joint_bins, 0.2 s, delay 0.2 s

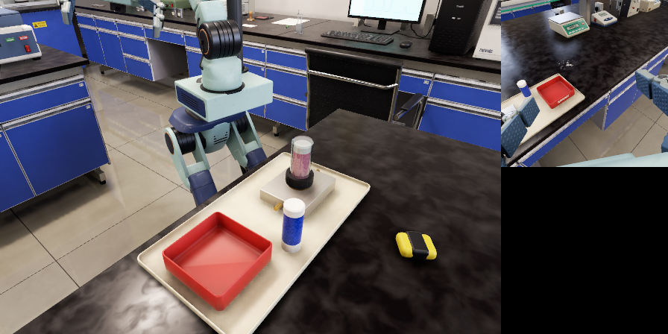R joints 8 -44 -55 135 20 19 106, 257 -369 344, 82 -42 -40, -36 -91 21, 138. Torso joints 311. Camera 905 -546 445, -67 50 -55, 61 79 -1

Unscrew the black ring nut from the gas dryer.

97 165 107 104 134 161 132 255 128
